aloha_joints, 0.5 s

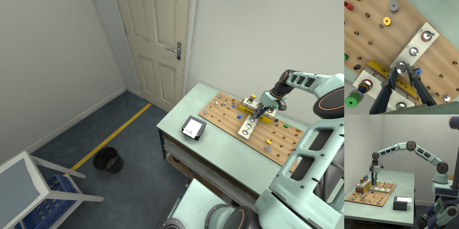R joints 9 58 23 61 -21 65 -37, 677 24 85, 1 1 -100, -76 65 0, 30. Torso joints 332. Base. Camera -20 181 672, 50 38 -78, 61 -80 0
[0.160, 1.009, 0.397, 1.057, -0.360, 1.131, -0.651, 0.22, 0.332, 0.000, 0.000, 0.000]

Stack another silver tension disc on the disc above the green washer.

[0.159, 1.026, 0.392, 1.063, -0.364, 1.108, -0.649, 0.19, 0.332, 0.000, 0.000, 0.000]
